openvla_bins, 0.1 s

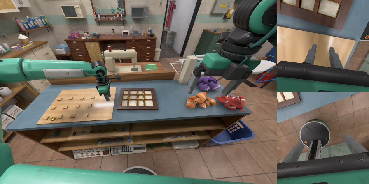R 239 -4 317, 0 73 69, 100 4 -5, 110. L -198 35 611, 1 72 69, 8 69 -72, 34. Base. Camera 531, 0 -72 -69

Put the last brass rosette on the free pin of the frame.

128 128 128 128 128 128 255 110 132 124 128 128 128 79 128 128 128
